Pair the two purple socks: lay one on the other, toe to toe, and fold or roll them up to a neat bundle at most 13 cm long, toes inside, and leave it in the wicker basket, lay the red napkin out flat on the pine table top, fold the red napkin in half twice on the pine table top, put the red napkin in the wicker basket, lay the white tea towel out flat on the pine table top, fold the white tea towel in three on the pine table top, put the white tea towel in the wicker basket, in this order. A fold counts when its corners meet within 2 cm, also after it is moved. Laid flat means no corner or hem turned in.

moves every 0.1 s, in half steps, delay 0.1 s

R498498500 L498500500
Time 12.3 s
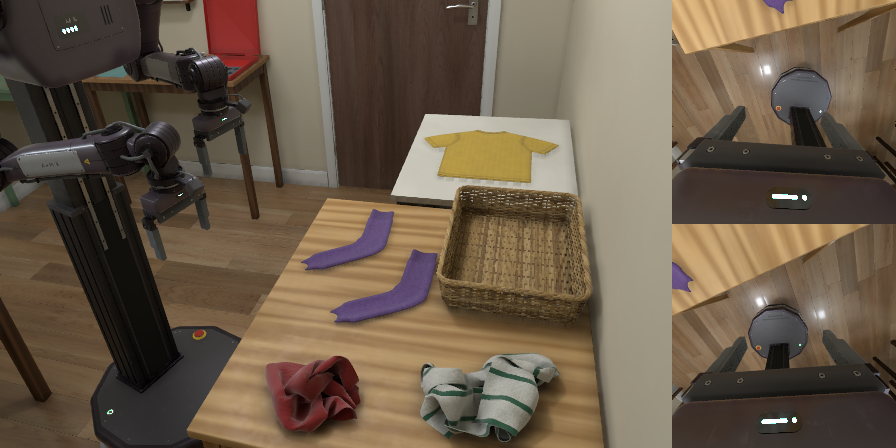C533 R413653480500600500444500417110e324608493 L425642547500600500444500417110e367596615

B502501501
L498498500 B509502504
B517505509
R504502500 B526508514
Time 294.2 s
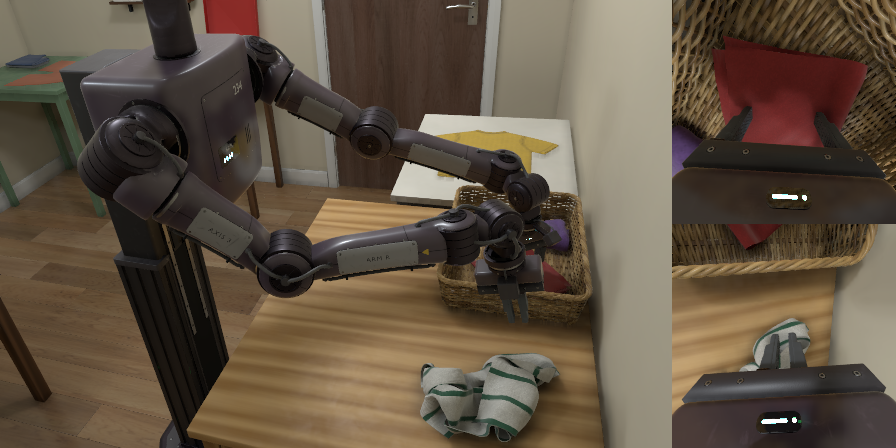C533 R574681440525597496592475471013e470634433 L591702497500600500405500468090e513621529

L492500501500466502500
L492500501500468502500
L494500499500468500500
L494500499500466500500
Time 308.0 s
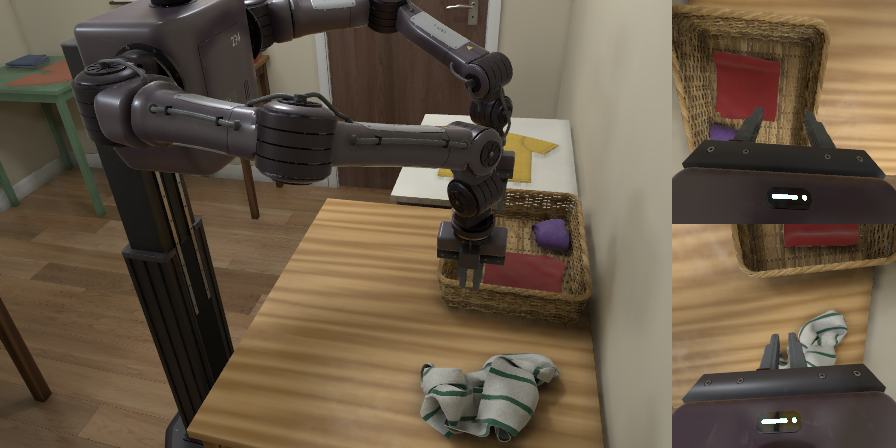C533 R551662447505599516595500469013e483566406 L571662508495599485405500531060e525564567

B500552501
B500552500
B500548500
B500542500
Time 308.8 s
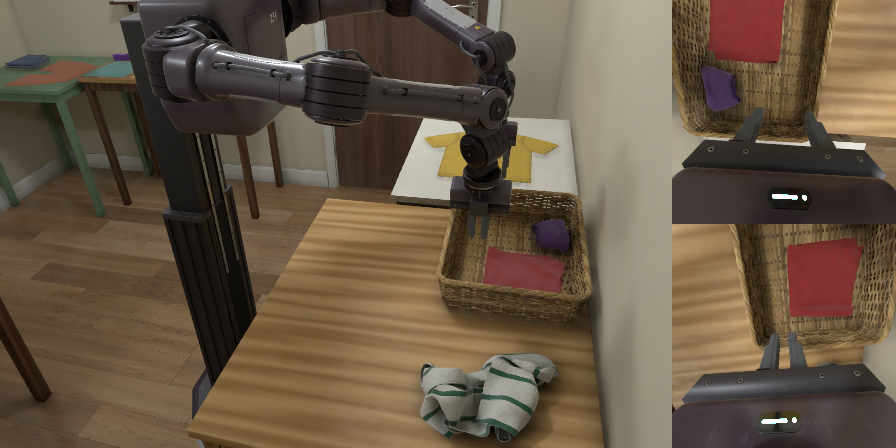C533 R563662483505599515595500470013e495566442 L583662545495599484405500531060e536564603

hold
hold
hold
hold
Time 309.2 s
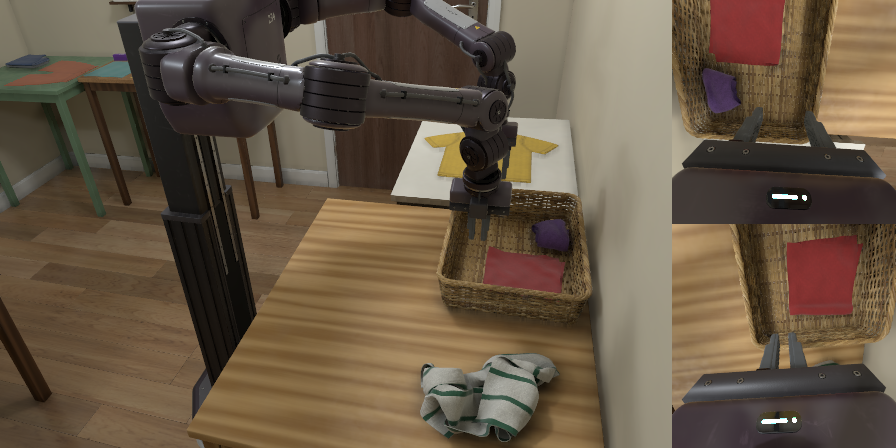C533 R563662481505599515595500469013e495566442 L583662543495599485405500531060e537564603

hold
hold
hold
hold
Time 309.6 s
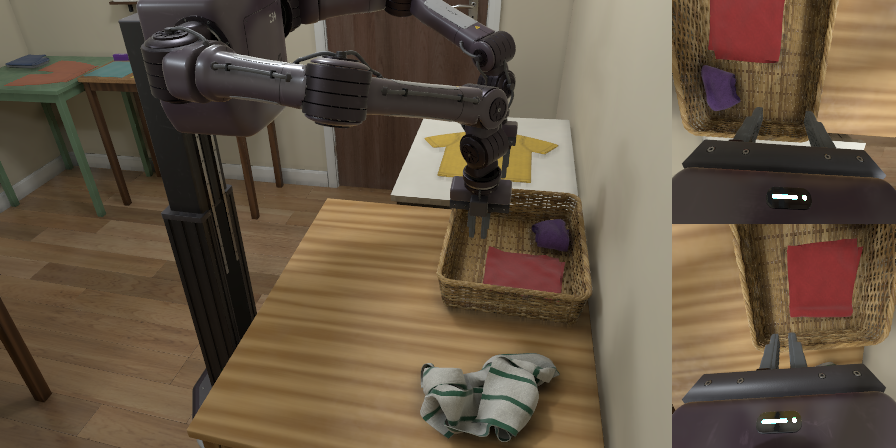C533 R563662483505599515595500470013e495566443 L583662544495599484405500531060e537564604

R496502498 L496500498
R496512500e505518508 L498512500e503518490
R498528500e505534508 L498530500e503534490
R498544500e505546508 L496544500e503546490
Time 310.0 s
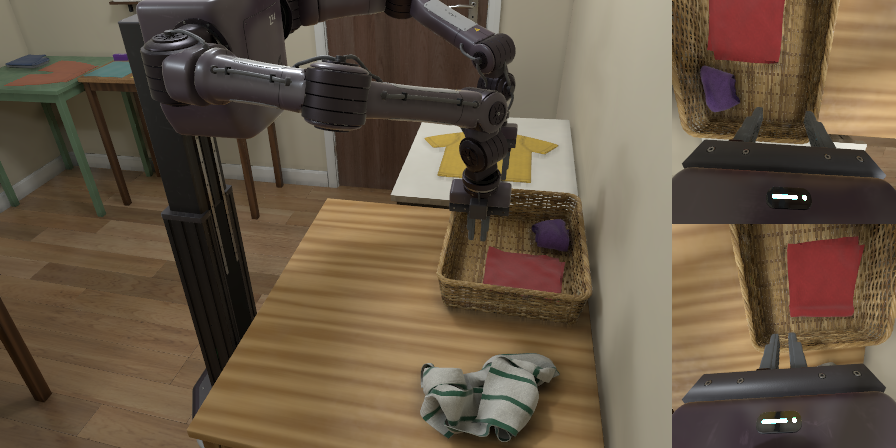C533 R563664482505599515595500470013e495568443 L583664544495599485405500531060e537565603

R498548498e505550508 L498548500e503550490
R496548498e503550508 L498548500e503550490
R496540498e503544508 L496540498e503544490
R496528498e503534508 L496528498e503534492
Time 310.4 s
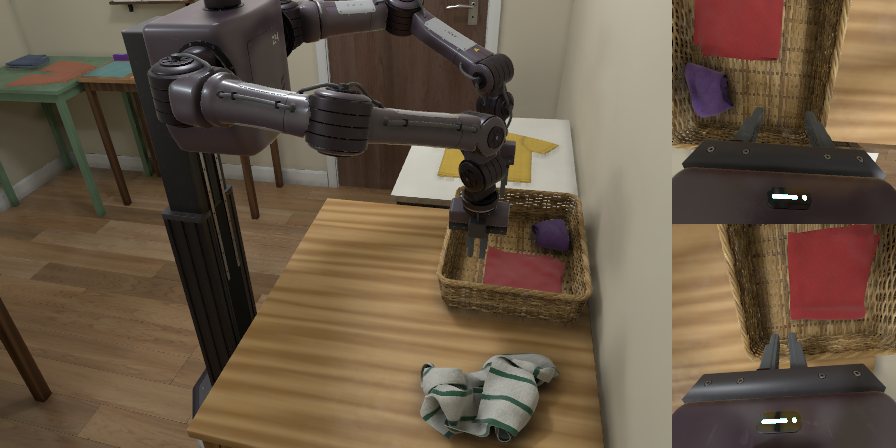C533 R563675482505599515595500470013e495578443 L583676544495599485405500531060e537575603

R498514500e502524504 L496512500e501524494
R498502500
hold
hold
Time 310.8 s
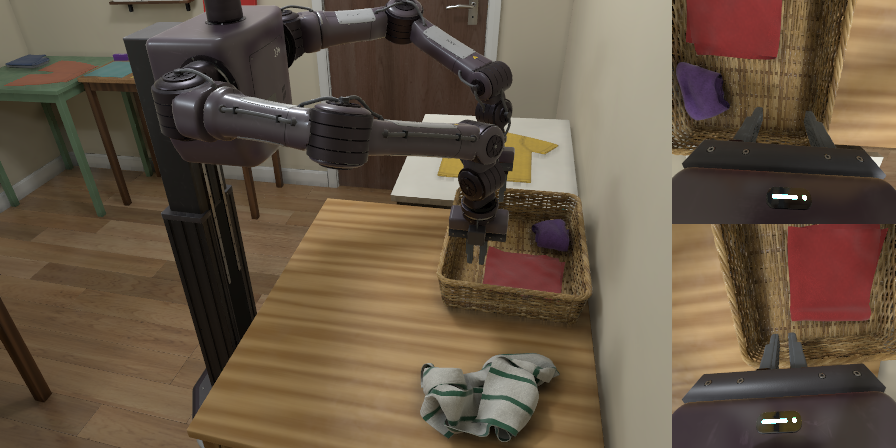C533 R563678482505599515595500469013e495583443 L583678544495599485405500531060e537580604

hold
R502506504500500500507 L498506478500500500497
R511512509500500500516 L497512456500500500495
R517518512 L496516440
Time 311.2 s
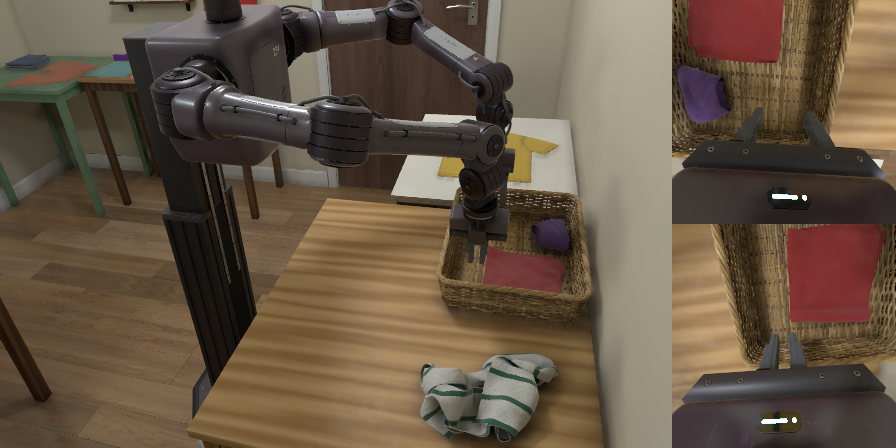C533 R564679483505599515595500470013e496583444 L583679541495599484405500531060e537581602

R522520514500500500525 L495520432502500500493
R522520516 L494520428
R522520518500500498508 L494518428
R518518516 L495516434
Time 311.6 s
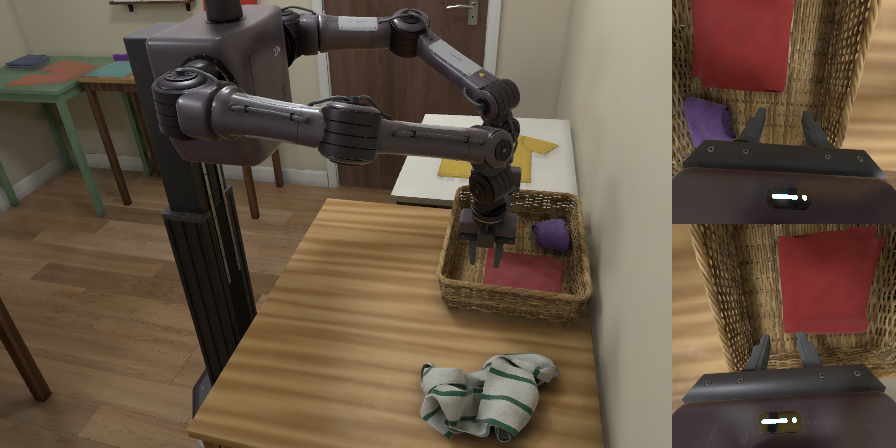C533 R569684486505599515595500469045e499586452 L582684526495599485405499531052e539585589

R515514512498498500500 L496516442500498498497
R511510509 L496512460
R505506508 L495506476
R500502502 L497502490
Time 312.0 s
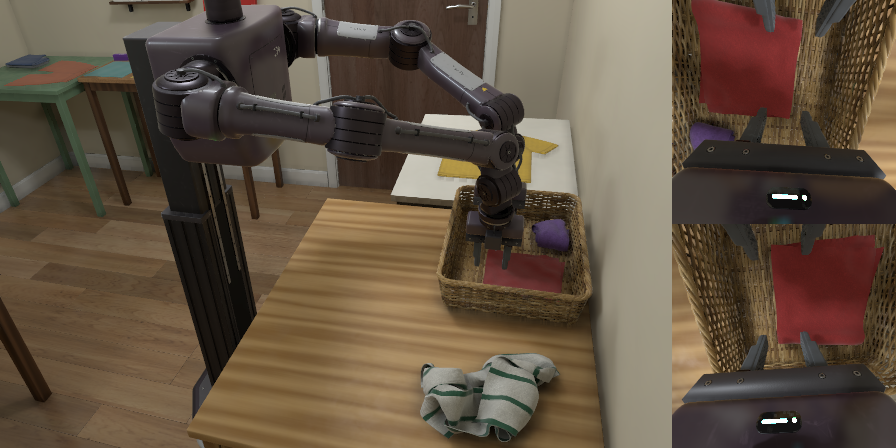C533 R573687489504599514596500470047e502590462 L582687515496599485405500530049e538588576

R496498500500500500503
L496498500
hold
hold
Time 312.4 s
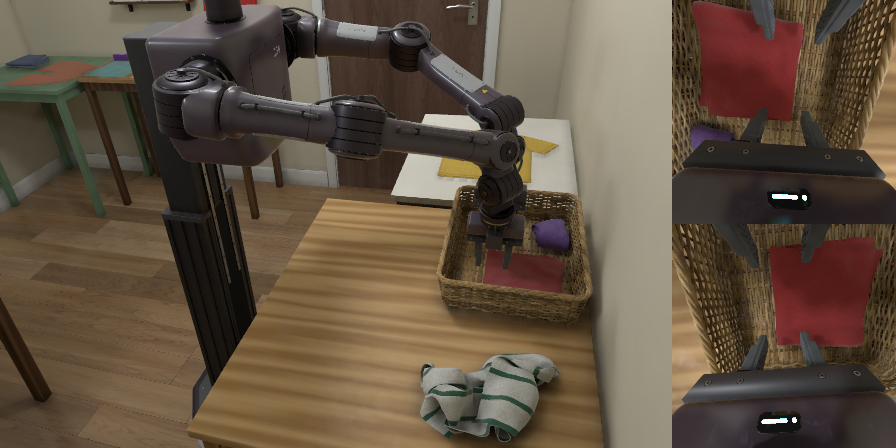C533 R574687489504599514596500470047e502590463 L582687514496599485405500530049e537589575

hold
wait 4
R494500501 L496498502
hold
hold
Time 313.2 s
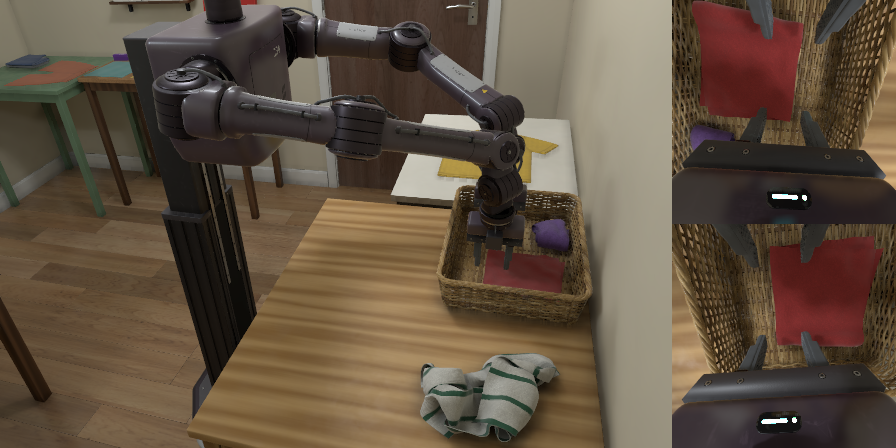C533 R574687489504599514596500470050e502590463 L582687514496599485405500530049e537589575

R494498499
hold
R494502501 L496500502
R496518504500500496500 L496516502500500498500
R497536508499500494500 L498536500500498496500
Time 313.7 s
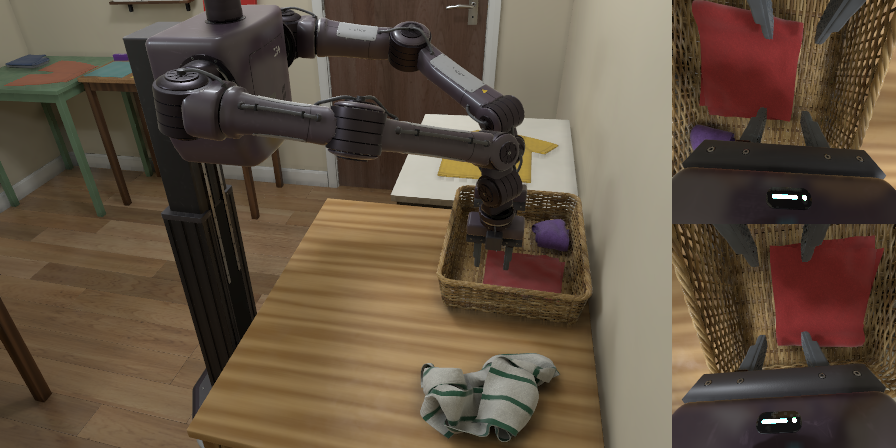C533 R574688490505599514596500470050e502590463 L582688514496599485405501530049e537589575

R499548508499500492500 L498548498497496494500
R501550508499500492500 L496552498497496494500
R499542506499498494500 L498542500497498494500
R496530504 L496530500
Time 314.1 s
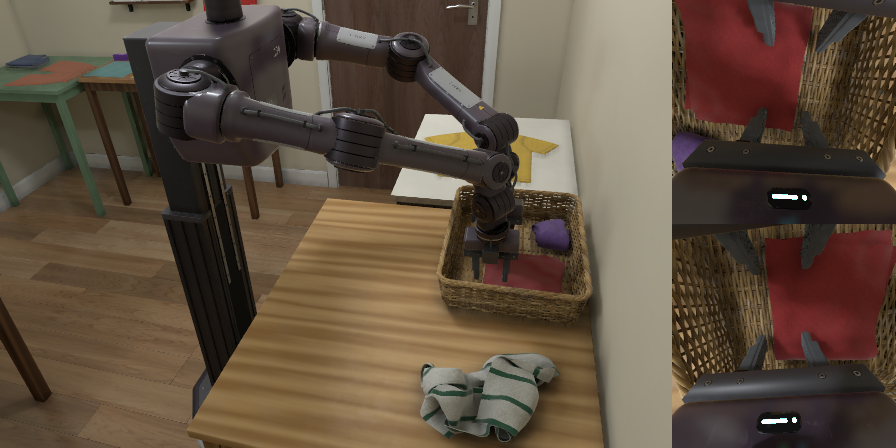C533 R574699491509599514595495471050e501597465 L582699514500599484404504528049e536595574

R496518500 L496518502
R496508500500500498490 L498510500500500500490
R498508498 L502506500
R504508498500500500480 L506506497500500500480
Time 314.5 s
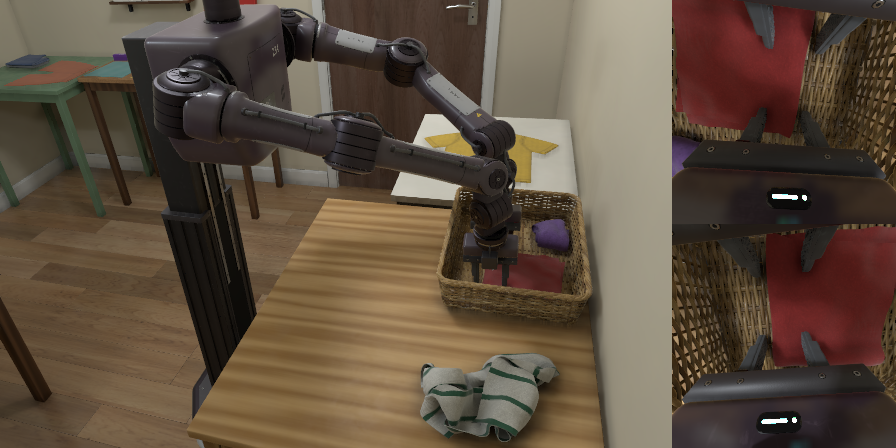C533 R575702492511599513596494471049e501600469 L582702514501599483404505528049e536598573

R508510495 L510506497
R510508495500500498476 L510506497500500500479
R505508493 L504506498
R504508496500502500490e495514531 L504506498500500500490
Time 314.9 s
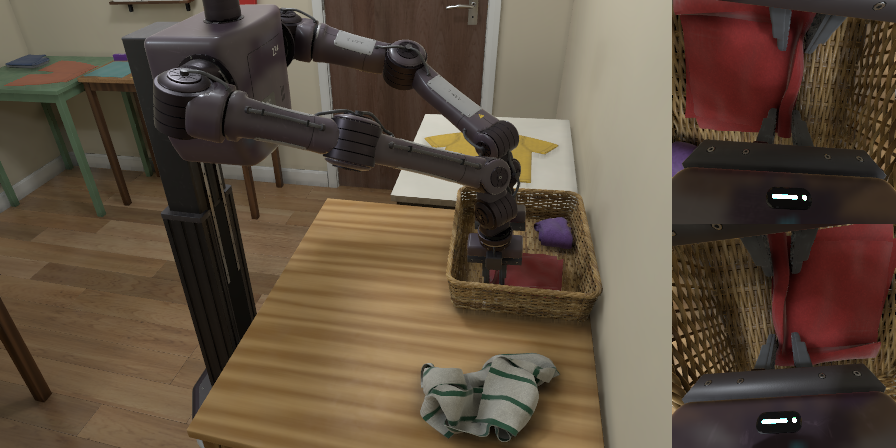C533 R577702491511599514596494472021e501601474 L585702513501599483404506527021e535598570

R504508496 L508506497
R503508494500500500493 L508506499500500500493
R503508494500500500494 L508508501502500502493
R503510492 L508508501502500502494
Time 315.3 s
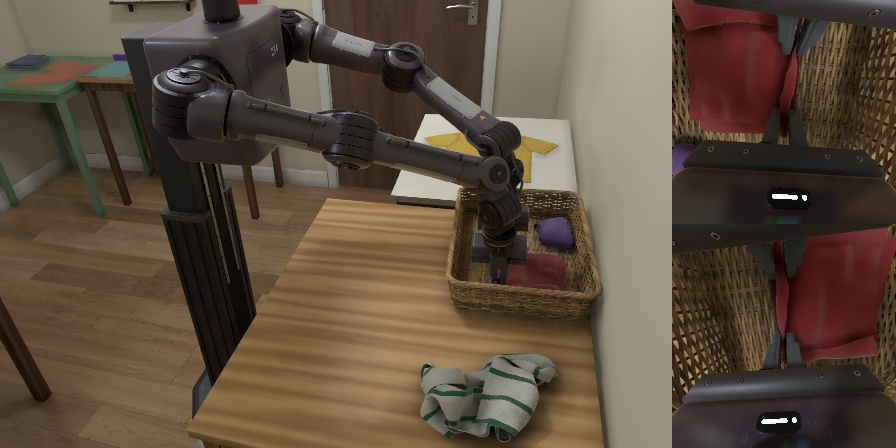C533 R579702491511598514596493471007e500603480 L587702512501598482404506528011e534599567

L504508502502500500494
R493508495 L500506502500500500495
R491502493e503494488 L498500504
R491494493500502502490e506484479 L496492504
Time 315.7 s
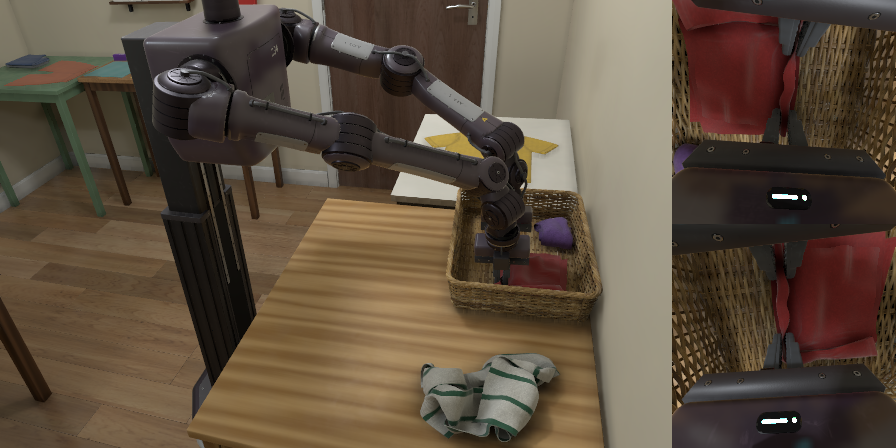C533 R581702491511598514596493471006e500605482 L588702512501598483404506528011e533600564

R489486495e506480479 L496484504
R490480497e506482483 L494478503
R490478497e503488490 L492478501
R490484499e502496498 L494486503
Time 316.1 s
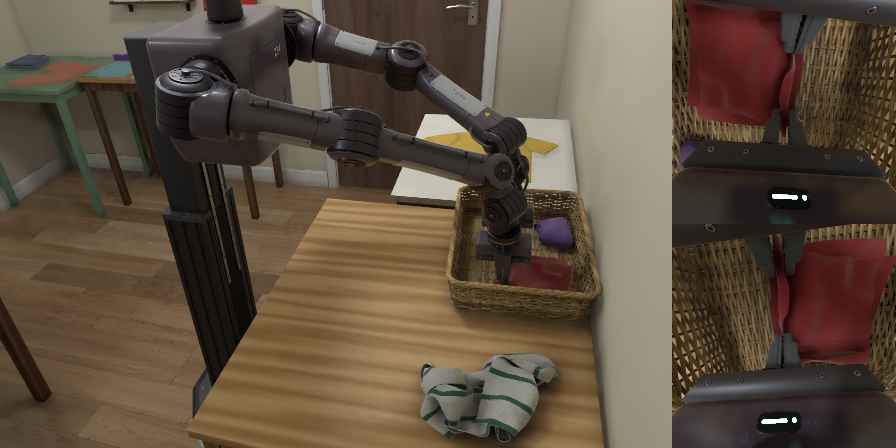C533 R581699490510598514595494471002e501600477 L588699512501599483404505528011e534597567

Re500500504
hold
hold
R490498499
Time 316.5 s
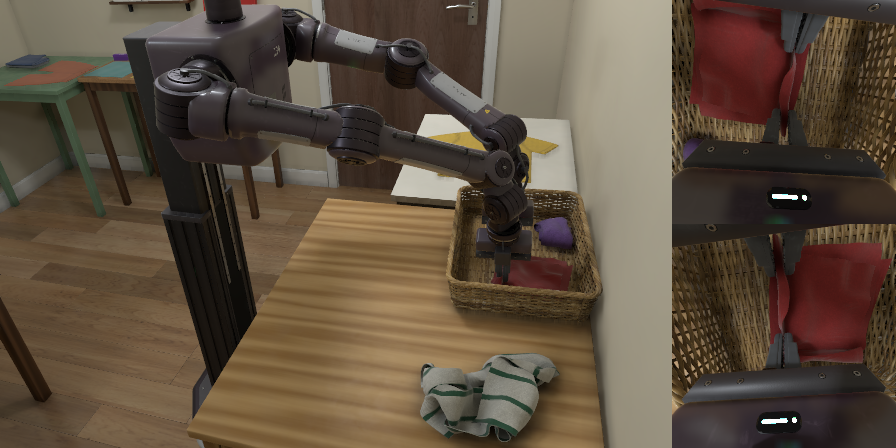C533 R581698490510598514595494471002e502598476 L588698512500599483404505528011e535596568

hold
L494496503
hold
hold
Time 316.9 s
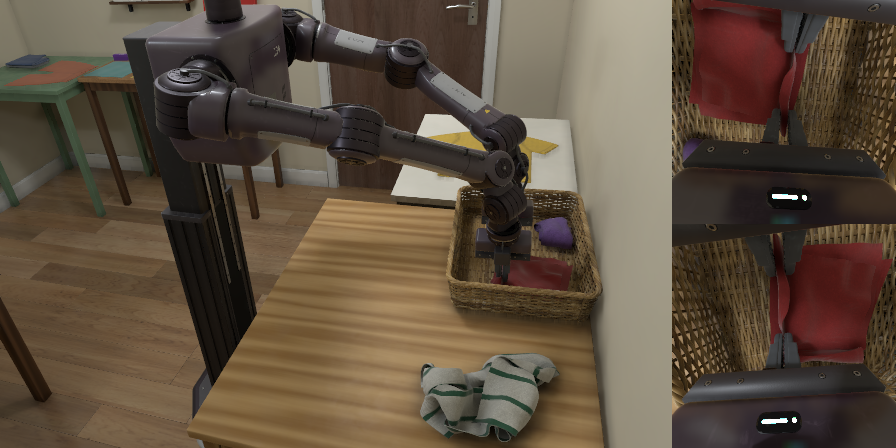C533 R580698490510598514595494471002e502598476 L588698512501599483404505528011e535596568

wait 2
R490496499 L494498501
hold
R490496497
hold
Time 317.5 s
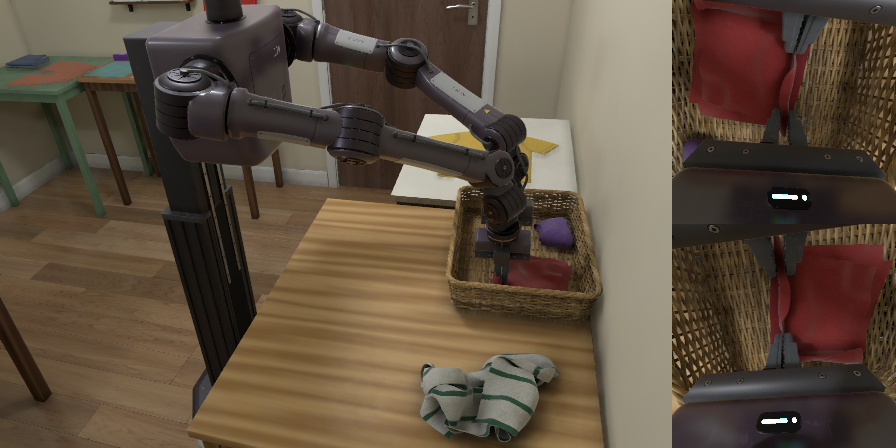C533 R580698490510598514595494471002e502598475 L588698512501599483404505528011e535596568

hold
hold
R487502493 L488500497
R482504486 L479502490
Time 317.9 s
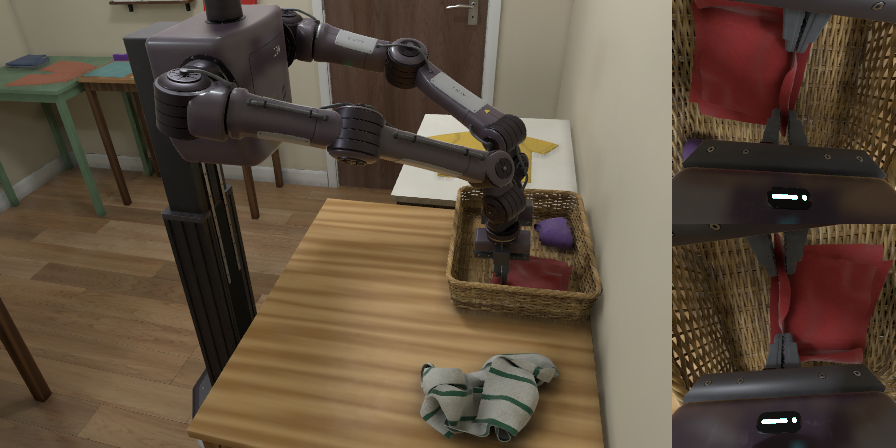C533 R580698490510598514595494471002e502598474 L588698512500599483404505528011e535596568

R480506480 L474506485
R479508476 L472508483
R480510478 L472506483
R480508482 L476506486
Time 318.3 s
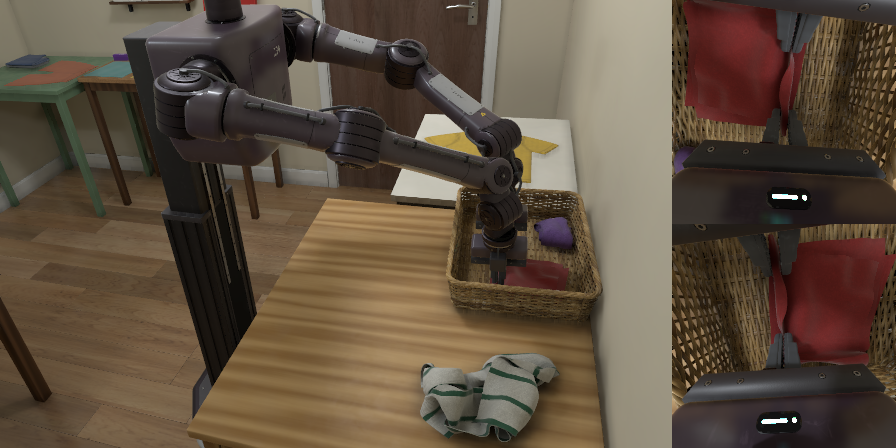C533 R577700487510598514595494471002e502597468 L584699509501599483404505528011e535597568

R485506488 L483504492
R489504491498500500538 L487502495500500500515
R489502495
hold
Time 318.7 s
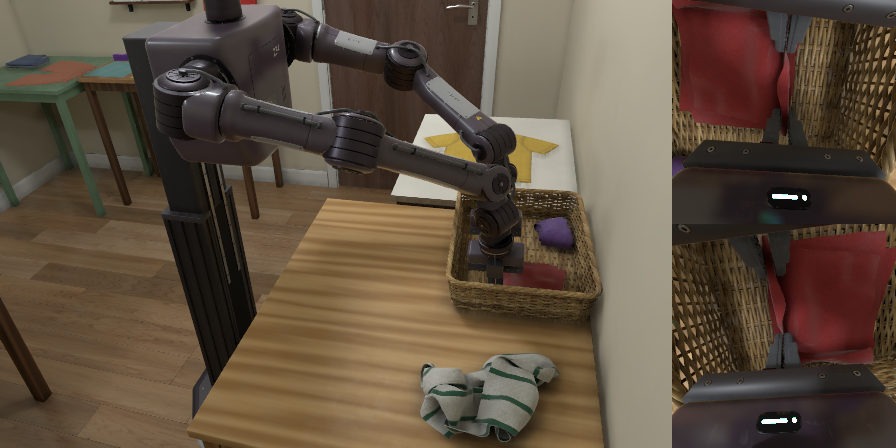C533 R575701484511598514595494471002e501596464 L580701507501599483404505528011e534598568

R494500497500500500500 L496498500
hold
hold
R494496503 L496494502
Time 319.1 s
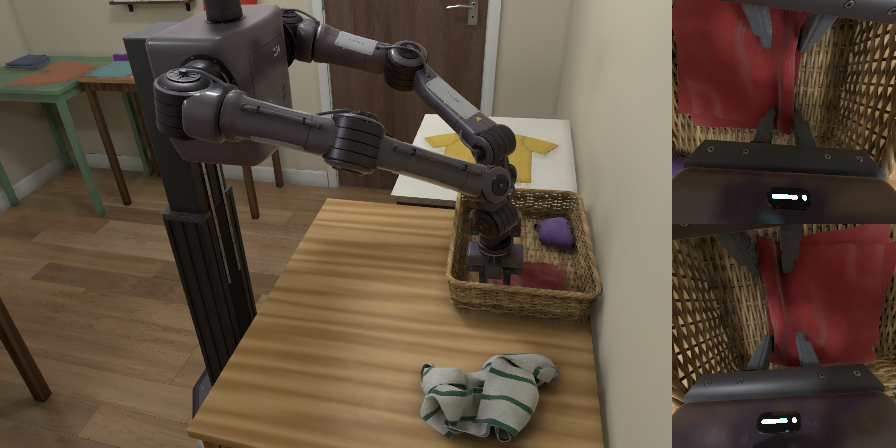C533 R575701483511599514595494471040e501596463 L580701506500599483404505528026e534598568

R494482501 L496480504e504486498
R496464500 L497466506
R497454510502500498500 L502458518
R498454522504500498500 L507456529502500500507
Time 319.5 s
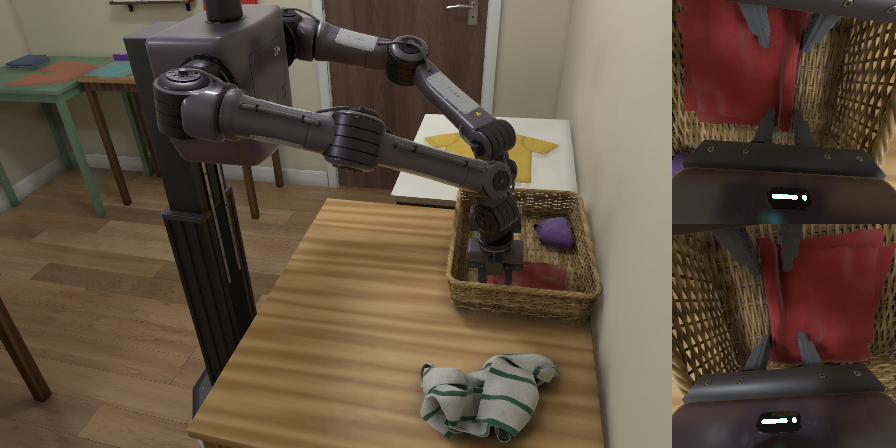C533 R575698483511599514595494471040e501593461 L580697507501599483404505528026e536595570

R501464544508500497500 L520464552504500500500
R503478564510500497500 L528474569504502500512
R508486574512500495500 L535482581504504502500
R508490572512500495500 L535486579504504502503
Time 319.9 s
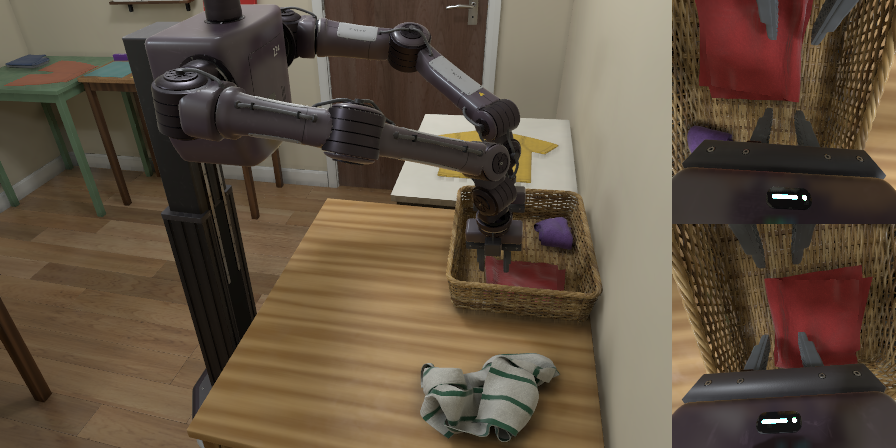C533 R576690492513597519595493471040e501590459 L585690517501599485404505528037e538589579

R504494554510500495500 L524488560
R500496534508500497500 L514490537502500500500
R496496515 L504496516
hold
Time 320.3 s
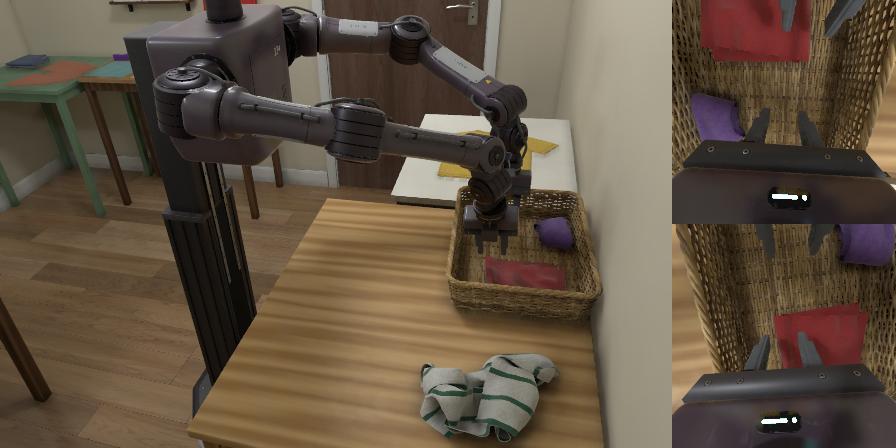C533 R578689505516595525595492470040e502591462 L591687531500599487405504530040e538587584

hold
hold
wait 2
R498498498
R500498498
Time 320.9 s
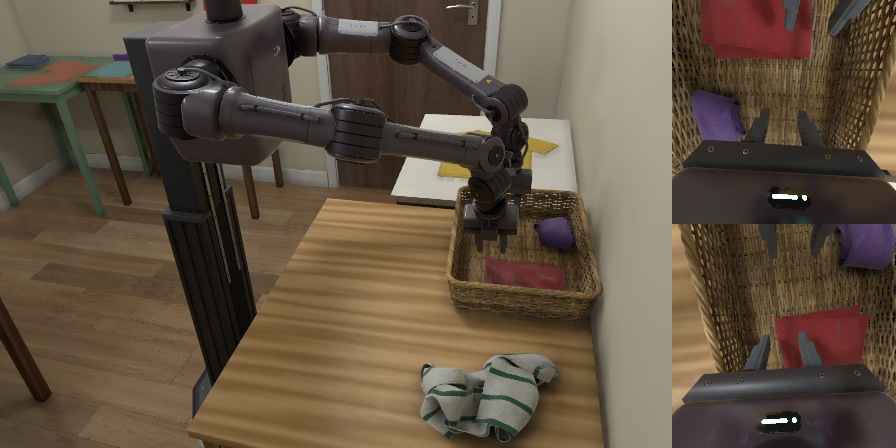C533 R578689505516595526595492470040e502591462 L591687531500599487405504530040e538587584

hold
hold
hold
R496502498 L496500500
R496514498e501522508 L496512500e501514488
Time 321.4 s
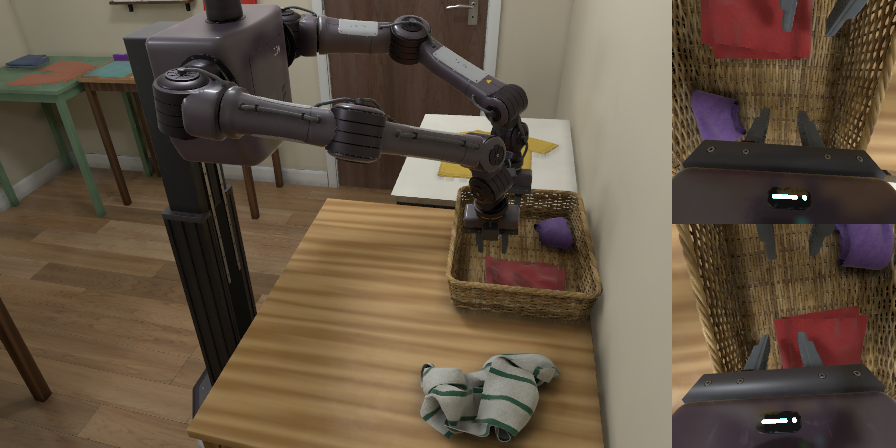C533 R578689505516595526595492470040e502591463 L591687531500599487405504530040e538587584

R496528500e501538508 L496528500e501530488
R498534498e501542508 L496534498e499540490
R498526498e501532508 L498524498e497532488
R496512500 L496512500
